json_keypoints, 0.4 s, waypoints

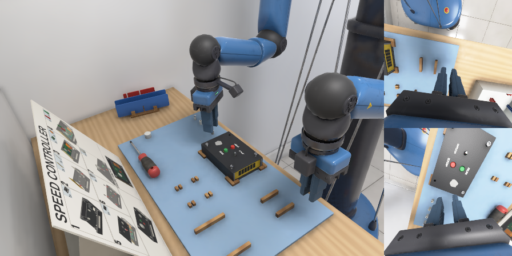R 411 -125 88, 0 0 -100, 85 53 1, 24. L 391 213 95, 0 0 -100, 1 100 0, 12. Camera 774 460 566, -37 -73 -57, -85 52 -10
{"right": {"points": [411.0, -125.4, 207.9, 392.9, -136.5, 87.8, 429.9, -113.4, 88.0]}, "left": {"points": [391.3, 213.0, 215.3, 391.4, 229.1, 95.3, 391.2, 197.2, 95.2]}}

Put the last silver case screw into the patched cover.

{"right": {"points": [393.6, -199.2, 206.6, 387.1, -219.6, 86.5, 400.5, -178.1, 86.6]}, "left": {"points": [391.3, 212.8, 215.3, 391.3, 229.0, 95.3, 391.1, 197.1, 95.2]}}
